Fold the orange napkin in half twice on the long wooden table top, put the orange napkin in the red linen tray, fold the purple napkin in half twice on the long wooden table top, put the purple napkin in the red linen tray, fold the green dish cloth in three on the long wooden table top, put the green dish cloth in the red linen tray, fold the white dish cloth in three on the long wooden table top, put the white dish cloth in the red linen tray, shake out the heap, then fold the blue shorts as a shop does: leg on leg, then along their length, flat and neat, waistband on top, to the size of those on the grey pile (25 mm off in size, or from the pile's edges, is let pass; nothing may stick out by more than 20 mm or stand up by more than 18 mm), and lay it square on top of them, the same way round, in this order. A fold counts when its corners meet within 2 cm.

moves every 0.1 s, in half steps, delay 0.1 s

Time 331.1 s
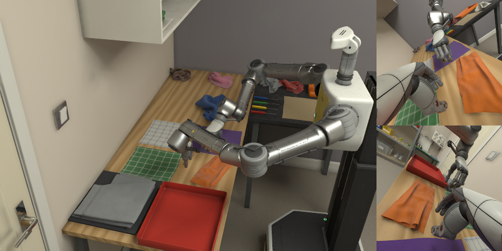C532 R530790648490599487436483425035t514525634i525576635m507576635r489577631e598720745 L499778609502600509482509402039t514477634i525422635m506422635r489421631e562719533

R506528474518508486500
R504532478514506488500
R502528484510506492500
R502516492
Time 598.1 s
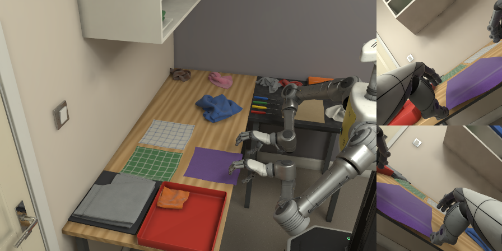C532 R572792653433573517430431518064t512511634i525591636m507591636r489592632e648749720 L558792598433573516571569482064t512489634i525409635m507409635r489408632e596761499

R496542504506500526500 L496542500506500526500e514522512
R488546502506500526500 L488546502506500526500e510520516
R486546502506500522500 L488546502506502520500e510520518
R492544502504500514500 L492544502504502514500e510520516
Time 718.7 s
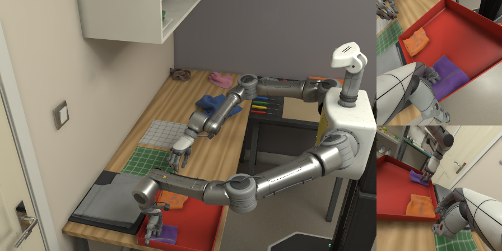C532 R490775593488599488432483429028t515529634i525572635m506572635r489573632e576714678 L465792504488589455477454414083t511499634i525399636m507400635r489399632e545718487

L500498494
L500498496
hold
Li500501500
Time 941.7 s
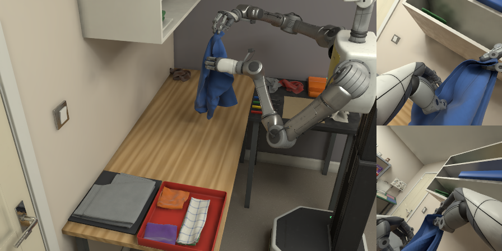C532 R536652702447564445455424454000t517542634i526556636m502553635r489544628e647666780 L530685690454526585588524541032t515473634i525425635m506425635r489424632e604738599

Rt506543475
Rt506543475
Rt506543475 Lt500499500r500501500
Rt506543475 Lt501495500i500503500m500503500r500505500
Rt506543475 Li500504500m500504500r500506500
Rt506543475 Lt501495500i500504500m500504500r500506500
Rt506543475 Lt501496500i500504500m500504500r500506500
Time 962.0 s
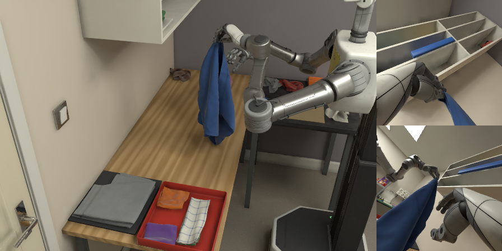C532 R560707726446551432468414461049t513518634i525583635m506583635r488583631e677720766 L534649664440557555542582461000t518454635i527444636m508447634r489449632e564680547

Lt507454473
Lt507454473
Lt507454473
Lt507454473
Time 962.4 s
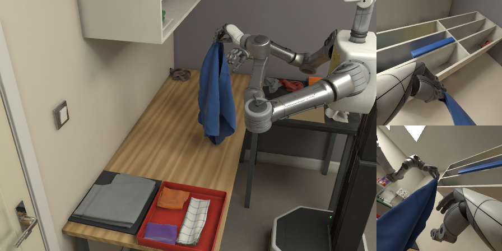C532 R560707726446551432468414461049t513518634i525583635m506583635r488583631e677720766 L534649664440557555542582461000t518454635i527444636m508447634r489449632e564680547

Lt507454473
Lt507454473
Lt507454473
Lt507454473
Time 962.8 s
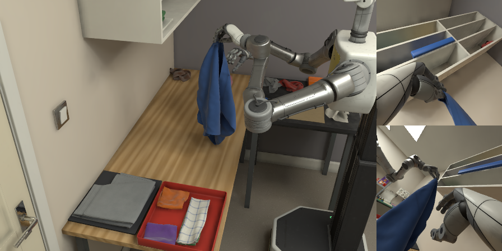C532 R560707726446551432468414461049t513518634i525583635m506583635r488583631e677720765 L534649664440557555542582461000t518454635i527444636m508447634r489449632e564680547

Lt507454473
Lt507454473
Lt507454473
Lt507454473
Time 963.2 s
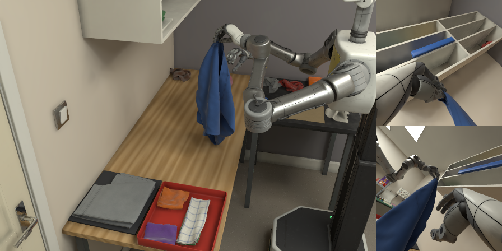C532 R560707726446551432468414461049t513518634i525583635m506583635r488583631e677720765 L534649664440557555542582461000t518454635i527444636m508447634r489449632e564680547

Lt507454473
Lt507454473
Lt507454473
Lt507454473
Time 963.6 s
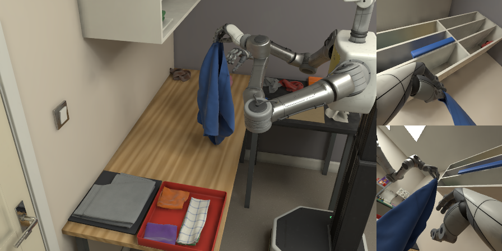C532 R560707726446551432468414461049t513518634i525583635m506583635r488583631e677720766 L534649664440557555542582461000t518454635i527444636m508447634r489449632e564680547

Lt507454473
Lt507454473
Lt507454473
Lt507454473
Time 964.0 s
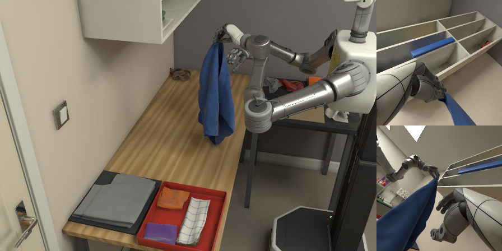C532 R560707726446551432468414461049t513518634i525583635m506583635r488583631e677720765 L534649664440557555542582461000t518454635i527444636m508447634r489449632e564680547

Lt507454473
Lt507454473
Lt507454473
Lt507454473
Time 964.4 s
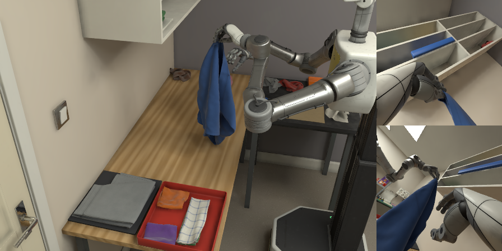C532 R560707726446551432468414461049t513518634i525583635m506583635r488583631e677720765 L534649664440557555542582461000t518454635i527444636m508447634r489449632e564680547

Lt507454473
Lt507454473
Lt507454473
Lt507454473
Lt507454473
Lt507454473
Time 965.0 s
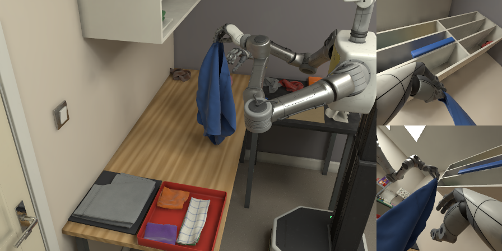C532 R560707726446551432468414461049t513518634i525583635m506583635r488583631e677720766 L534649664440557555542582461000t518454635i527444636m508447634r489449632e564680547

Lt507454473
Lt507454473
Lt507454473
Lt507454473
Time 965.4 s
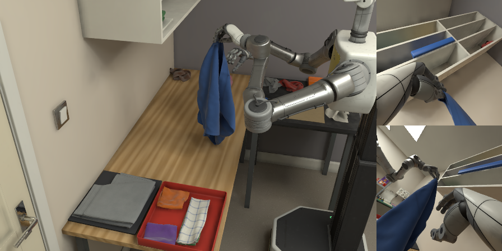C532 R560707726446551432468414461049t513518634i525583635m506583635r488583631e677720765 L534649664440557555542582461000t518454635i527444636m508447634r489449632e564680547

Lt507454473
Lt507454473
Lt507454473
Lt507454473
Lt507454473
Lt507454473
Lt507454473
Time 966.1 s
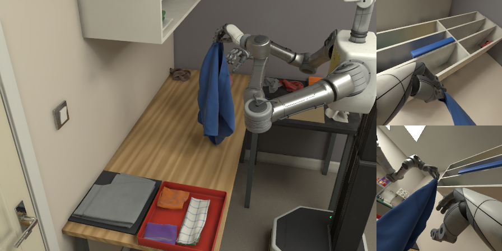C532 R560707726446551432468414461049t513518634i525583635m506583635r488583631e677720765 L534649664440557555542582461000t518454635i527444636m508447634r489449632e564680547

Lt507454473
Lt507454473
Lt507454473
Lt507454473
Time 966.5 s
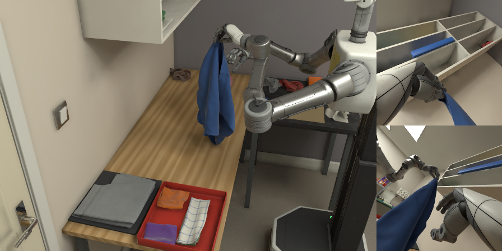C532 R560707726446551432468414461049t513518634i525583635m506583635r488583631e677720765 L534649664440557555542582461000t518454635i527444636m508447634r489449632e564680547

Lt507454473
Lt507454473
Lt507454473
Lt507454473
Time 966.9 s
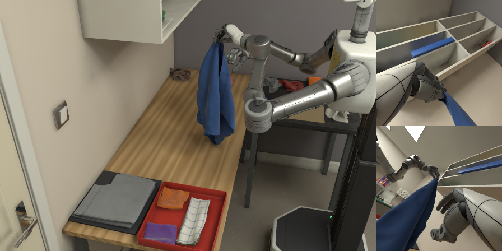C532 R560707726446551432468414461049t513518634i525583635m506583635r488583631e677720765 L534649664440557555542582461000t518454635i527444636m508447634r489449632e564680547

Lt507454473
Lt507454473
Lt507454473
L502496496500498500500t507454473
R504498494 L502496496500496500500t507454473
R504500494500502500500 L500496498500492498500t507454473
R504500492500504500500 L498496500500488498500t507454473
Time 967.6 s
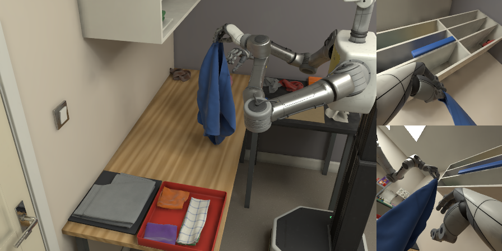C532 R560707726446551433468414461049t513518634i525583635m506583635r488583631e678720765 L534649664438558553544581463000t518454635i527444636m508447634r489449632e564679549

R504502492500504500500 L498494500500484496500t507454473
R506502490502506500500 L498494500500480496500t507454473
R506502488500506500500 L498494500500478496500t507454473
R506504490500506500500 L496494500498478496500t507454473
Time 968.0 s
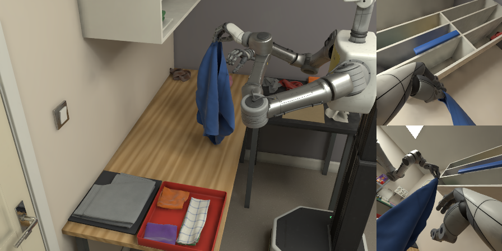C532 R561708724444551435466414462049t513518634i525583635m506583635r488583631e680721765 L532648664434560545551580469000t518454635i527444636m508447634r489449632e562678556

R504504490500506500500 L496494500498480496500t507454473
R504502488502506500500 L496494500500480494500t507454473e490484540
R506502488502506500500 L496494500500478496500t507454473
R506502490500506500500 L496494500500478496500t507454473
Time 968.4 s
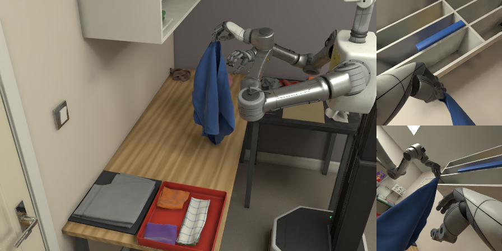C532 R561709723441551438465414463049t513518634i525583635m506583635r488583631e683721765 L531648665430563534558578477000t518454635i527444636m508447634r489449632e560675565

R506504490500504500500 L496494500500478496500t507454473
R506502488500504500500e506496502 L496494500498480494500t507454473
R504502488500506500500 L494494500498478494500t507454473
R506502488502506500500 L494494500500478496500t507454473
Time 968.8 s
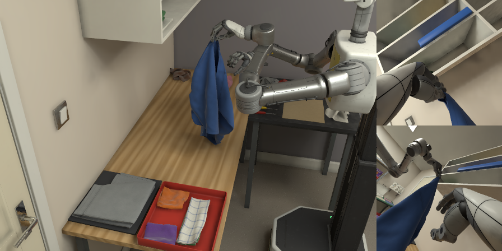C532 R561710721439551440463414464049t513518634i525583635m506583635r488583631e685720765 L529647665428566523564575486000t518454635i527444636m508447634r489449632e558673574

R506504490502506500500 L496494500500478496500t507454473
R506504490500506500500 L496494500500480496500t507454473
R504502488500506500500 L496494502500480496500t507454473e498482536
R504502488500506500500 L494494500500478496500t507454473
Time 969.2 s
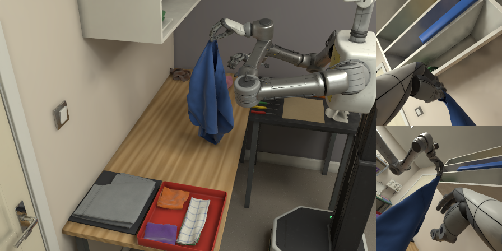C532 R562712719437552443461415466049t513518634i525583635m506583635r488583631e688720766 L527647665428568512568573496000t518454635i527444636m508447634r489449632e558670582

R506502490500506500500 L494494500498480494500t507454473
R506502490 L498490506500484496500t507454473e506510548
R504502490502504500500 L500488508502486498500t507454473e539602606
R504502490502506500500 L496496498500482496500t507454473e551622614
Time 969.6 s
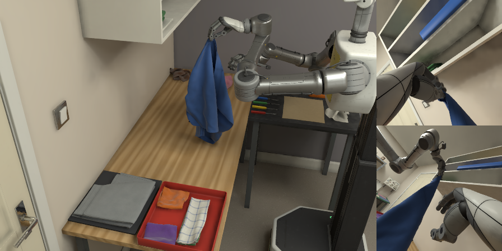C532 R562712718435552445460415467049t513518634i525583635m506583635r488583631e690719767 L526645667429570504570571504000t518454635i527444636m508447634r489449632e561677596

R506502492500506500500 L490506492498478496500t507454473e542568586
R506502490500506500500 L492498496498476498500t507454473e530528564
R506502486500506500500 L494494496500478498500t507454473e530518564
R504504488502506500500 L494494498500478498500t507454473e530514560
